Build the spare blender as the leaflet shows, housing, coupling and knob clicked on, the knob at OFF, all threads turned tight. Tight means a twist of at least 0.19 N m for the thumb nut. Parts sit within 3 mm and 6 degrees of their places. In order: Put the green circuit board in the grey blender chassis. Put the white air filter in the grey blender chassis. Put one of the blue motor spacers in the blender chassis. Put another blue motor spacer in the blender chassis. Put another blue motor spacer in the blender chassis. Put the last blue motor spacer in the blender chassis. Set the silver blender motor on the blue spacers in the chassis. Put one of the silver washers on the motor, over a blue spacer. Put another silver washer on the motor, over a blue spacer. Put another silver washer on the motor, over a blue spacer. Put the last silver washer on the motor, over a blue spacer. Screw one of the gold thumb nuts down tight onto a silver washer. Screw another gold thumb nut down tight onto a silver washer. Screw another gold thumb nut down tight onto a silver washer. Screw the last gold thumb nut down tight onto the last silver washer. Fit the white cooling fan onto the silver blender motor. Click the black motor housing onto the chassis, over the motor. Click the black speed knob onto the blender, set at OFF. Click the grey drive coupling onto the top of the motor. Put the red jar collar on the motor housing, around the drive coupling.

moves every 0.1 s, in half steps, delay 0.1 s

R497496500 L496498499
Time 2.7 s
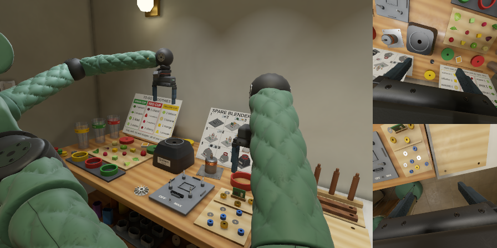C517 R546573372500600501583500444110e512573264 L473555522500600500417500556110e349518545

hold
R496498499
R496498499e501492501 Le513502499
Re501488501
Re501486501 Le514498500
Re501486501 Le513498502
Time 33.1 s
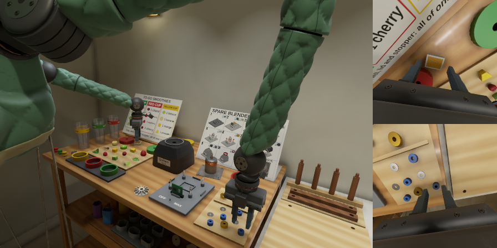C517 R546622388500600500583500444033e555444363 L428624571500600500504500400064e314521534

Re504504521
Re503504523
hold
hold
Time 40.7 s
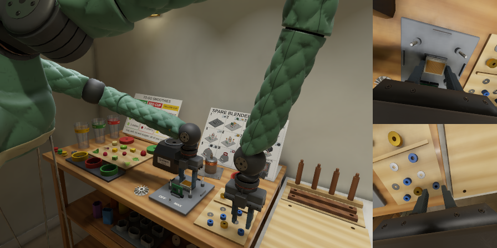C517 R546622388500600500583500444033e555443363 L505625446500600500583500444049e392539497

hold
hold
R498496496
hold
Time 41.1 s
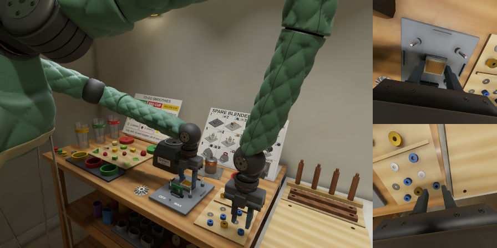C517 R545623389500600500583500444033e555443363 L505625447499600500583500444049e392539497

hold
L496496497
L496500497501500497500
L499502498
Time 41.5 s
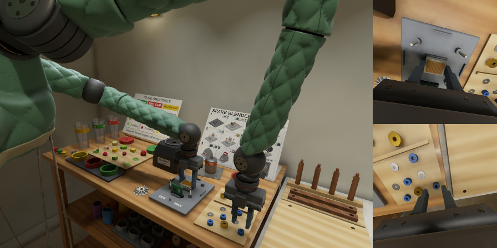C517 R546622388500600500583500444033e555443363 L505625446500600500583500444049e392539497

L497506499
L497508499
R496498497 L497498499500500500500
hold
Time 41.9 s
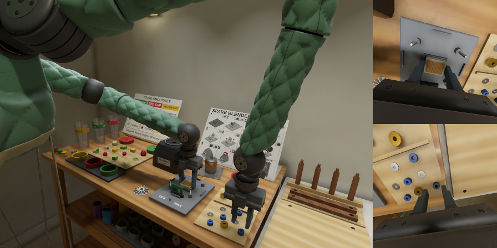C517 R545622388500600500583500444033e555443363 L505626446501600500583499444049e392539497

hold
R496494497
L496496497
hold
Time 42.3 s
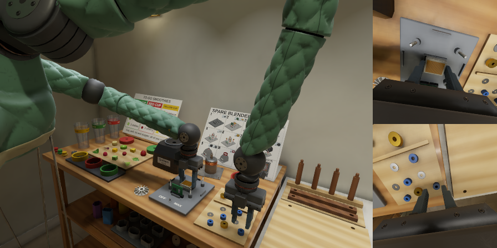C517 R546623389500600500583500444033e555444363 L505626447501600500583499444049e392539497

hold
L497490499
L497486499
L497486499
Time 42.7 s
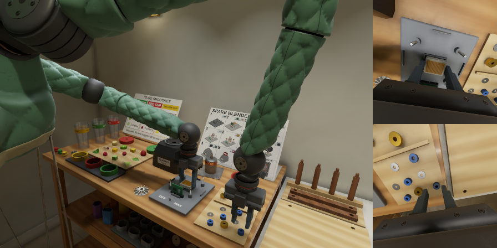C517 R545622389500600500583500444033e555443363 L505625446501600500583499444049e392539497

L496488500501500502500
hold
hold
hold
